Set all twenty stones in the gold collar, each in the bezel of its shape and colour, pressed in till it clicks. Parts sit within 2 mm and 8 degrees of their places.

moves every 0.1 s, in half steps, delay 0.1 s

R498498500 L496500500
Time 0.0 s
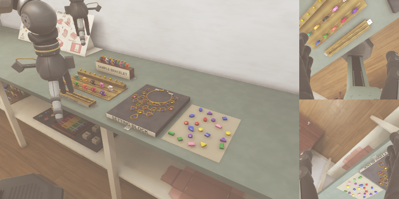C532 R435589383499600500476500597126t500425645i523574647m500574647r477574647e374517340 L426572494500600499524499403126t500576645i523426647m500426647r477426647e350512502

R498494500 L496496502
R496486502e504488504 L498486502e504490498
R496476502e504476502 L498476500e504478500
R496466500e504466502 L496466500e504468502
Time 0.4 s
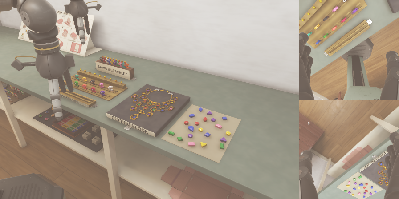C532 R435586383499600500476499597126t500425645i523574647m500574647r477574647e374514340 L426569494500600499524499403126t500576645i523426647m500426647r477426647e350509502

R496456500e502460504 L496458502e504462496
R498446502e501454508 L496448502e505458486
R498446502e501454510 L496446500e505458482
R498452500e502458506 L498452500e505460490
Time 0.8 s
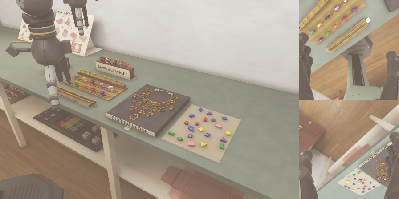C532 R435575383499600500476499597126t500425645i523574647m500574647r477574647e373504341 L426559494500600500524500403126t500576645i523426647m500426647r477426647e350500500

R498458500e504460504 L498458502e504462498
R498458502e504460504 L498460502e504462498
R496460502e504460502 L496462500e504462502
R496458500e504460502 L496458500e504462502
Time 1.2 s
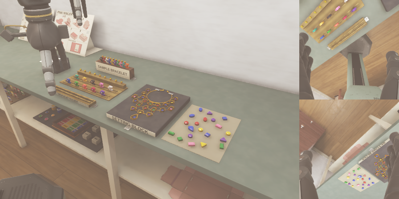C532 R435567383499600500476499597126t500425645i523574647m500574647r477574647e373498341 L426551495500600500524500403126t500576645i523426647m500426647r477426647e350493500

R498458500e504460504 L496458502e506462498
R498458502e502460506 L496458502e504462496
R498460502e504460504 L498460500e504462500
R496458500e504460502 L498460500e506462500
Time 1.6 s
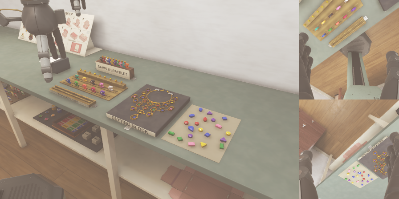C532 R436557383499600500476499597126t500425645i523574647m500574647r477574647e373486341 L426541494500600500524499403126t500576645i523426647m500426647r477426647e350481500

R496456500e504458504 L496458502e506462498
R496456502e502460504 L496458502e504462498
R498460502e504460504 L496460500e504462500
R498458500e504460504 L496460500e504462498
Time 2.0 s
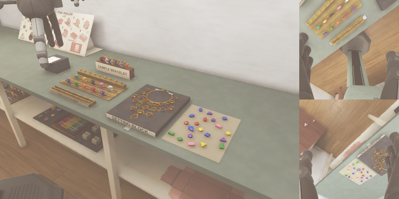C532 R435548383499600500476499597126t500425645i523574647m500574647r477574647e373477341 L426532494500600499524499403126t500576645i523426647m500426647r477426647e350472500

R496460500e504460502 L496460502e504462502
R496468502e508464498 L496468502e505464512
R496480502e508476498 L496480502e505474514
R498490502
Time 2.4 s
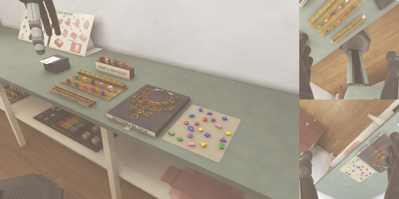C532 R435542383499600500476499597126t500425645i523574647m500574647r477574647e374471340 L426525495500600500524499403126t500576645i523426647m500426647r477426647e350466502

hold
L498498500
R496496500
hold
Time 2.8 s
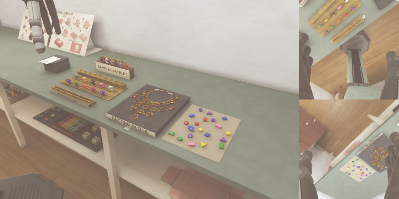C532 R436542383499600500476499597126t500425645i523574647m500574647r477574647e374469340 L426525494500600499524499403126t500576645i523426647m500426647r477426647e350464502

hold
B501496505
B503489514
B505481524
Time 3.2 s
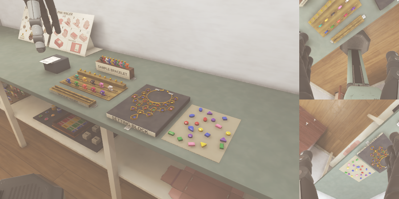C532 R437541385499600500474500597126t500425645i523574647m500574647r477574647e377469339 L425525496500600499525499403126t500576645i523426647m500426647r477426647e350464501

B507473533
B510466542
B512460550
B514454557
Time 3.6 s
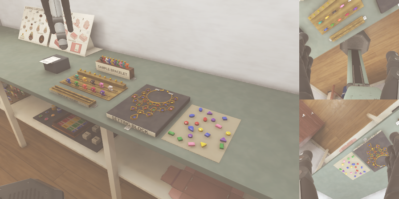C532 R449541388499600500463500593126t500425645i523574647m500574647r477574647e395469337 L424525497500600499537499407126t500576645i523426647m500426647r477426647e348464494

B516449564
B517446569
B518443573
B520439578
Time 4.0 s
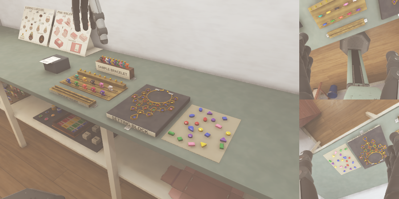C532 R468541399499600500444499583126t500425645i523574647m500574647r477574647e425469337 L421525500500600500556499417126t500576645i523426647m500426647r477426647e347465481

B520438579
B520438580
B520439579
B520440577
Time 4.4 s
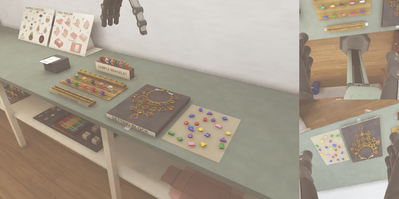C532 R487542416499600500426499567126t500425645i523574647m500574647r477574647e460469346 L417525502500600500574500433126t500576645i523426647m500426647r477426647e350465466

B519441575
B517445570
B516449565
B514454558
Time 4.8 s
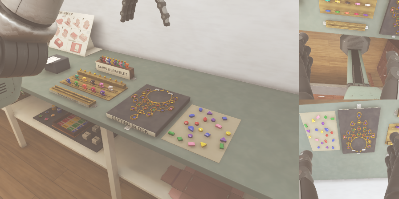C532 R500542435499600499413499549126t500425645i523574647m500574647r477574647e489469360 L413525504500600500587500451126t500576645i523426647m500426647r477426647e354464454

B512459552
B510466544
B508472536
B506479526
